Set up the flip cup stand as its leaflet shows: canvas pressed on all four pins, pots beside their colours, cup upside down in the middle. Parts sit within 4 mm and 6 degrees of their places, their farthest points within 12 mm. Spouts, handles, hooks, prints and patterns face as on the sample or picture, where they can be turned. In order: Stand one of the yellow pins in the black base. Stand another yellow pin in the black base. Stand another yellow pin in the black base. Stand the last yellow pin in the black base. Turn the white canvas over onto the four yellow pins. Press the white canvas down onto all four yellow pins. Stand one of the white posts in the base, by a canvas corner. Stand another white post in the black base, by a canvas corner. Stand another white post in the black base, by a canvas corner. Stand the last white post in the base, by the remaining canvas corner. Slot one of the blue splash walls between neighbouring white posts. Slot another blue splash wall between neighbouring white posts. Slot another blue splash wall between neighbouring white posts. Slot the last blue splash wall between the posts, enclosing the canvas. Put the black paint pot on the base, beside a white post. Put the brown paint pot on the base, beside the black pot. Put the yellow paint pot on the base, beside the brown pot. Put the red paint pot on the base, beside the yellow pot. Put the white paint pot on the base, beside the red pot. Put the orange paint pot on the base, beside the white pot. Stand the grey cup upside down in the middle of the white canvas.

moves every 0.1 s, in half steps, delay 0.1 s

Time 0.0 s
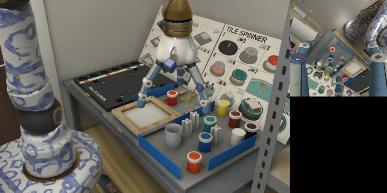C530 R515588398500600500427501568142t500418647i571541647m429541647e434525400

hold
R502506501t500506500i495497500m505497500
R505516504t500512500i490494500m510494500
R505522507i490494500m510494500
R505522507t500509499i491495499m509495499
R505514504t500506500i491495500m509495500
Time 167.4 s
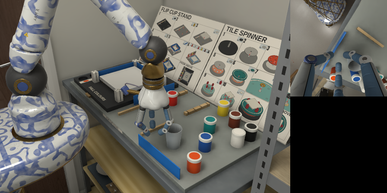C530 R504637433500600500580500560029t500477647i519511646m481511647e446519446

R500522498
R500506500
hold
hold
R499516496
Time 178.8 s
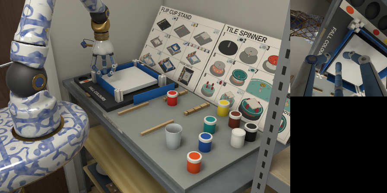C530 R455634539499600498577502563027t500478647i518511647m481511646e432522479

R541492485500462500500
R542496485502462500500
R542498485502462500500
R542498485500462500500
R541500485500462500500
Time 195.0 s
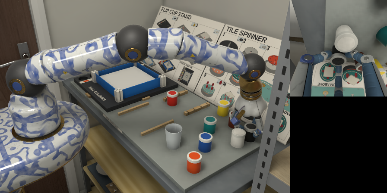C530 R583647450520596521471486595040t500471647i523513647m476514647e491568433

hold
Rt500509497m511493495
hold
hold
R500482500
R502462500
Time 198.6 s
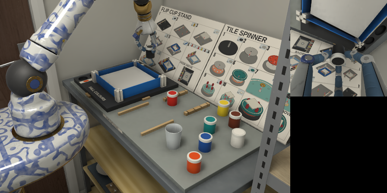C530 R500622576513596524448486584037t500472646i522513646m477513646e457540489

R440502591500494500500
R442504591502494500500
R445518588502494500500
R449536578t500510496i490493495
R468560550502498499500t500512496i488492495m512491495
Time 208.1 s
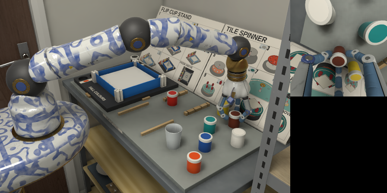C530 R575648470510599503442503582041t500472647i525514647m475514647e491568449

Rt500504498i497498498m504498498
Rt500509496i491495495m510494495
Rt500512495i488493494m514491494
Rt500511496
hold
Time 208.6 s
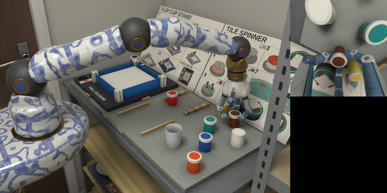C530 R575648470510599503442503582037t500474647i523513646m477514646e491568449

Rm512492495
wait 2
R500488500
R500472500
R500442500
R500418502
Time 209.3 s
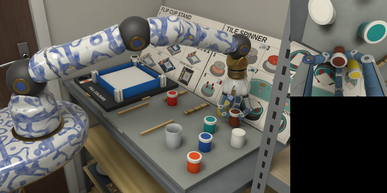C530 R575645470510599503442503582037t500475646i523513646m477514646e491567449

R489408514500498500500
R475416529500494502500i487493495m513492495
R455444551500490502500t500512496i485492494m515491494
R440474572500488502500t500513495i484491493m516490493
R434488581500486502500t500512496i486492494m515490494
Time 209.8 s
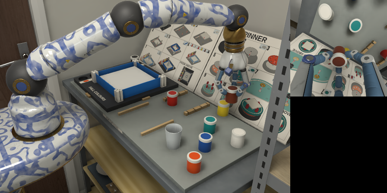C530 R570624476510599504439503579036t500475646i523513646m477514646e486556452

R434494581500486502500t500513495i484491493m516489493
R432496579501486502500i483490493m517489492
R432496579501486502500
R434494579501486502500
R434494581500486502500t500512496i486492494m515491494
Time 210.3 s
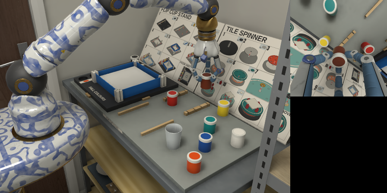C530 R551622499508600505429503571036t500475646i522513646m477514646e476543458

R434496581500486502500t500513495i484491493m517490493
R434494581501486502500t500510497i489493495m512492495
R434496579501486502500
R434496579501486502500
R432498581501486502500t500510496
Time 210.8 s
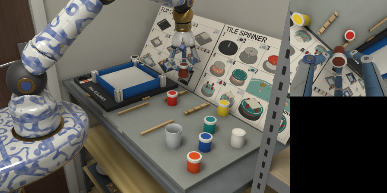C530 R533621521506600506420502560036t500475647i523513646m477514647e469538466

R434498581500486500500
R434498579500486500500
R434498579501486502500
R434500579501484502500
R434502579502486500500
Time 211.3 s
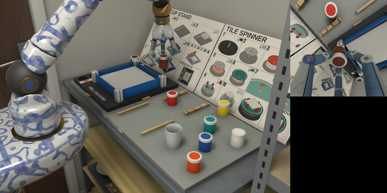C530 R514621543505600507413501549036t500475647i523513646m477514647e464538476

R434502581502486500500
R434500581502486500500
R434502579502486500500
R434502579502486500500
R434502579502486500500
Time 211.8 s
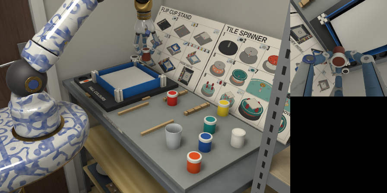C530 R496621566503600508407500537036t500475647i523513646m477514647e460542489

R434502581502486500500
R434502581502486500500
R434506579502486500500
R440522572502486500500
R449544562502488500500t500511496i486493494m514492494
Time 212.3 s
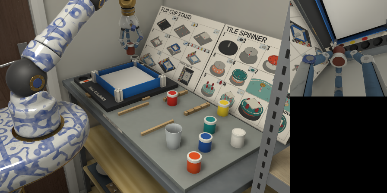C530 R477622588501600509403499524036t500475647i523513646m477514647e453553505

R469564538t500513495i485492493m516491493
R489574514502498500500t500514495i483491492m518490492
R500562502
R500544500
R500524498t500511496i486491494m515491494
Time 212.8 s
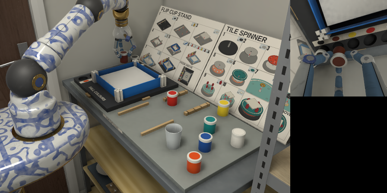C530 R470638597500599510402498518036t500475647i522514646m477514647e450564513

Rt500509497i488493495m513492495
hold
R498498500
hold
R502504500498500500500
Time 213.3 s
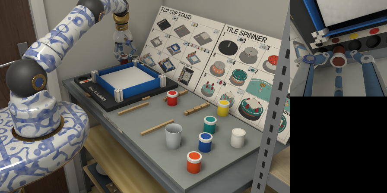C530 R470642597500599510402498518036t500475647i522513646m477514647e451565513

R506508501496502499500
R504508501
R502508499
R502508499500500498500
R500510500
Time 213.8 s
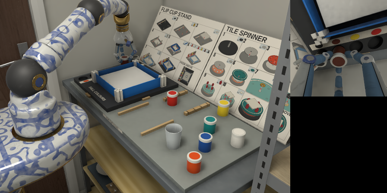C530 R471644597501600509402499519036t500475647i522513646m477514647e450567514

R500510500
R500508500
R500508500
R500508500
R500506500
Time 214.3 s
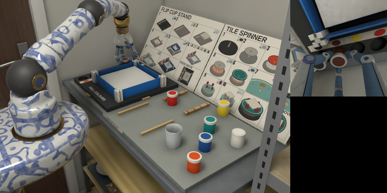C530 R471646597502600509402500519036t500475647i522513646m477514647e450568514

hold
Rt500511496i487492494m515492494
Rt500512495i485491493m516491493
Rt500513495i484491493m517490492
Rt500506498i492496497m508495497
R498500500t500499500i500500501m499500500
Ri501501500
R500500500t500498500i502501500m499501500
Rt500498500m499501500
Rt500497500i503502500m497502500
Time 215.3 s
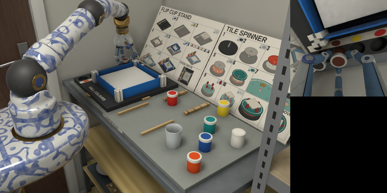C530 R471647597501600509402500519040t500472647i524514647m475515647e450568514

Rt500495500i504502500m496502500
Rm498501500
Rt500500499i500499500m501499500
R500494500t500498500i502501500m499500500
R500486500t500499500
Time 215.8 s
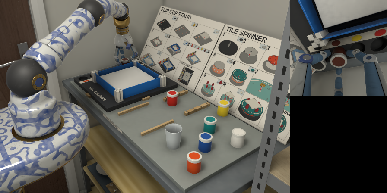C530 R471647597501600509402500519047t500468647i527516647m473516647e450568514

R500474500m498501500
R500466498
R506450491
R519430482
R538436460498500500500
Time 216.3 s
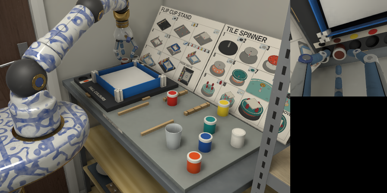C530 R472636596502600509402500519051t500467647i529517647m471517647e450565513

R558462438
R571484424498502500500
R574492419
R574494419499502498500
R574496419499502498500e536472443
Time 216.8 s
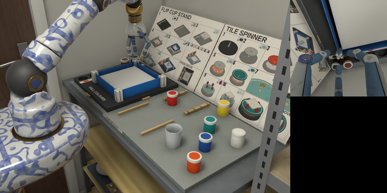C530 R489629577503600508402501520051t500467647i529517647m471517647e458552500

R574496419499502498500
R574496419498502500500
R572496420498502500500
R574496421499502498500
R574498421497502497500
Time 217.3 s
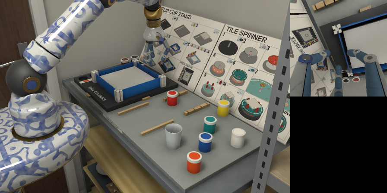C530 R510628555504600507402503522051t500467647i529517647m471517647e466545485

R574498421
R574500421499502498500
R574500421
R574502421499502498500
R574504421
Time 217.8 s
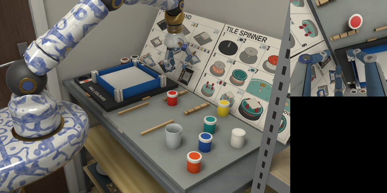C530 R530628533506600506403505524051t500467647i529517647m471517647e472545473

R574502421499502498500
R574504419499502498500
R576504421499502498500
R576504421499502498500
R574504421499502498500
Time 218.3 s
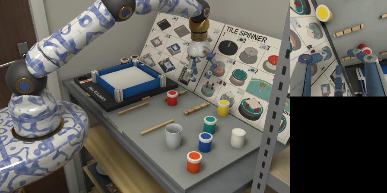C530 R551629511508600504403506525051t500467647i529517647m471517647e480550464

R574504421499502498500
R565518431499502496500
R552538444
R533546465
R516546483
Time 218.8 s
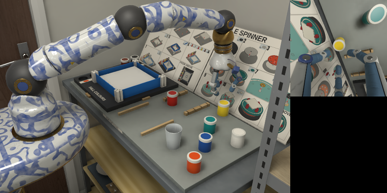C530 R568635492509600504404508526051t500467647i529517647m471517647e488562458

R505532497
hold
hold
R500498500
hold
R499504498
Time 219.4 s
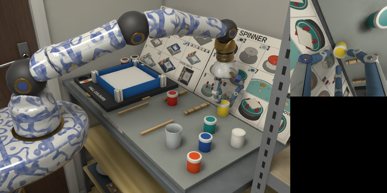C530 R570640491510599503404509526051t500467647i529517647m471517647e490566458

R497520493
R498534489500498500500
R500534492
R499524496
R499512498
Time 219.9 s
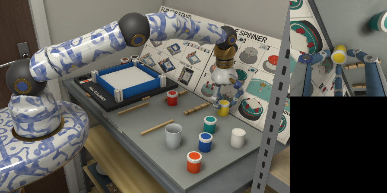C530 R570646490510599503404509526051t500467647i529517647m471517647e490567456

hold
hold
Rt500501500i499500500m501500500
Rt500506500i495497500m505497500
hold
Rt500506500m505497500
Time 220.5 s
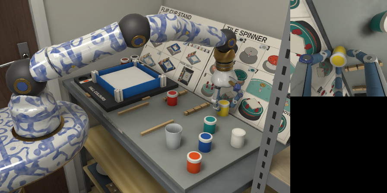C530 R569648489510599503404509526046t500470647i527516647m473516647e490567456

Rt500506500i495497500m505497500
Rt500501500i495497500m505497500
Rt500503499i496498499m504498499
Rt500508496i490494495m510494495
Rt500514494i485491492m516491492
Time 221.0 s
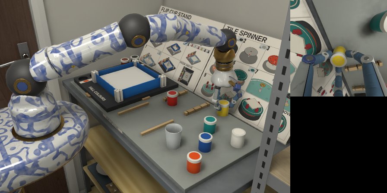C530 R569648489510599503404509526039t500473647i524514647m477513647e490567456

Rt500515494i483490492m517491492
hold
Rt500513495
Rm515491493
hold
R500492500
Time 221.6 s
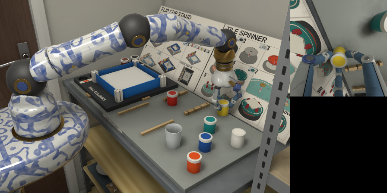C530 R569648489510599503404509526036t500475646i523513646m478513646e490567456

R500480500
R500454500
R500424500
R492406508
R481404520
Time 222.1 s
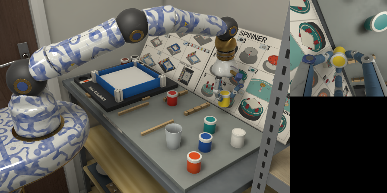C530 R569635490510599503404509526036t500475646i523513646m478513646e489563456

R458428537
R435462559500500502500
R420484570
R418494571
R420496572500500502500
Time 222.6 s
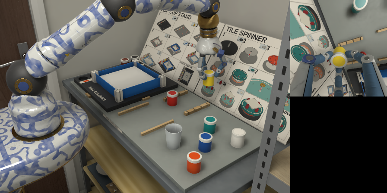C530 R554622504510599503404509526036t500475646i523513646m478513646e480549459

R420496572
R419496574499500504500
R417496573
R419498574
R419498574
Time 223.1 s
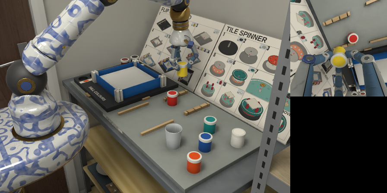C530 R531621524509600503404508526036t500475646i523513646m478513646e471539466

R420498572500500502500
R418498571
R420498572
R420500572500502502500
R419502574
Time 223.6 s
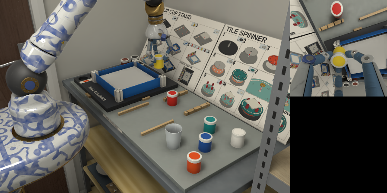C530 R509621544508600502404507526036t500475646i523513646m478513646e462536476

R419504574501500502500
R420504572
R420504572500500502500
R419504574
R420504572
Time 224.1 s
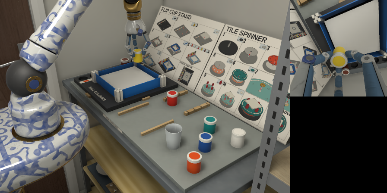C530 R486622564506600502404506527036t500475646i523513646m478513646e456539488

R420504572
R420504572501500502500
R422512572
R427526567
R445548549
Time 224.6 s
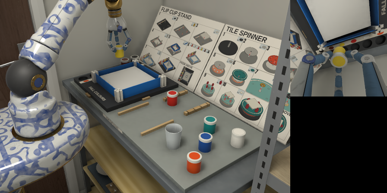C530 R464625584505600502404504527036t500475646i523513646m478513646e448546502

R472570524
R490570508
R498556501
R500534498
hold
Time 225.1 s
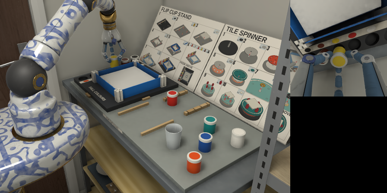C530 R458641589505600502404504527036t500475646i523513646m478513646e445555510

hold
R500498500
hold
R502502500
R504506501
R504508501
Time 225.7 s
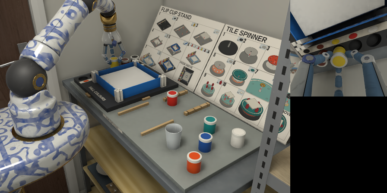C530 R459642589505600503404504527036t500475646i523513646m478513646e446556510

R502508500
R500508500
R498510500
R498510500
R500512500
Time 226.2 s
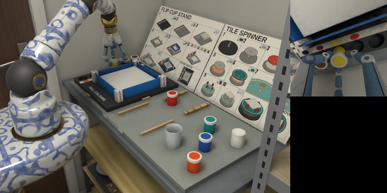C530 R459645589505600503404504527036t500475646i524513646m478512646e446557511

R500510500
R500508500
R500506500
hold
R498502500
hold
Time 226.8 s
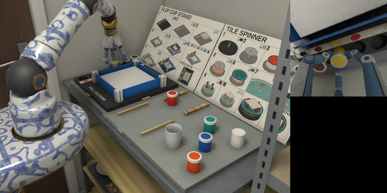C530 R459647590505600503404504527036t500475646i524513646m478512646e446558512

hold
Rt500507498i490494496m508495497
R500500500t500501500i499499500m501499500
Rt500499500i501500500m499500500
Rt500499500i501501500m499501500
Rt500498500i502501500m499501500
Rt500498500i502501500m498501500
Rt500496500i503502500m497502500
Rm497502500
Ri501501500
R500498500t500498500i501501500m498501500
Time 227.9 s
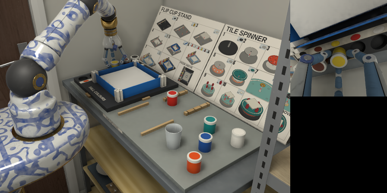C530 R459647590505600503404504527046t500469647i528515647m474515647e446558512

R500490500t500498500i501501500m498501500
R500480500
R500470498
R503460497
R511444488498500500500
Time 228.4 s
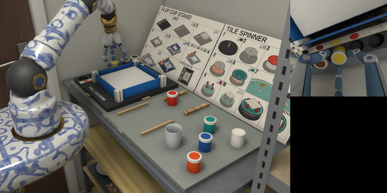C530 R459643589505600503404504527050t500467647i529516647m472516647e446556511

R523436472
R540452450e525458455
R557476431500502502500
R565490423
R563494422497500503500
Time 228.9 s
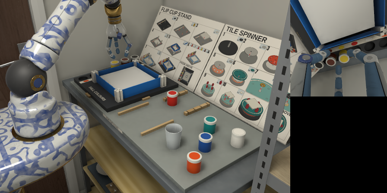C530 R468631579505600502404504527050t500467647i529516647m471516647e450546501

R561496422
R565496423
R565498423500500502500
R563500422
R563500422500500502500
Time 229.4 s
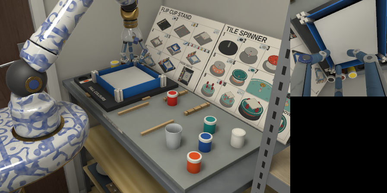C530 R485630558503600502404503527050t500467647i529516647m471516647e457538485

R563500422498500501500
R565500423498500501500
R563504422
R563504422500500502500
R563504422
